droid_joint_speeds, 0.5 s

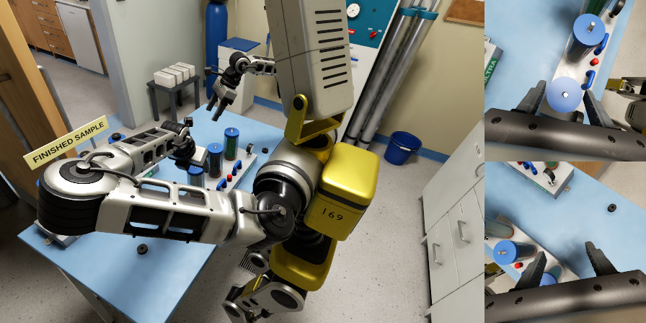R joints 98 66 -85 116 -82 72 1, 445 -204 224, 30 36 -88, 77 -64 0, 67. L joints 119 39 -116 126 -76 44 1, 353 32 175, 9 -46 -88, -98 -19 0, 65. Torso joints 439. Base. Camera -17 498 717, 31 -69 -66, -88 -47 8

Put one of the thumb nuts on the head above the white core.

[0.00, 0.00, 0.00, 0.00, 0.00, 0.00, 0.00, 0.39, 0.05, 0.02, 0.05, -0.01, 0.09, 0.08, -0.02, 0.39, 0.000, 0.000, 0.000, 0.000]
